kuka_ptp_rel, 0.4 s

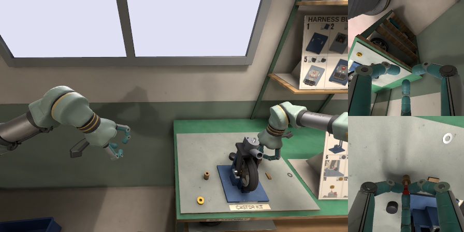R joints 95 44 -118 71 -101 80 16, 577 -371 59, 0 0 -100, -97 26 0, 11, tips 0 -14 132, 12 6 132, -11 6 132. L joints 72 57 -59 124 -130 104 110, 465 219 203, 27 -28 -92, 21 95 -23, 28, tips 0 22 133, 19 -11 133, -19 -11 132. Torso joints 425. Base. Camera 114 5 615, 80 5 -60, 6 -100 0

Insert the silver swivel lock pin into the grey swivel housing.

R: PTP_REL {A1 2.41, A2 0.42, A3 -0.31, A4 0.95, A5 -0.02, A6 2.16, A7 -0.65}
R: GRIP(0.0)
L: GRIP(28.2)
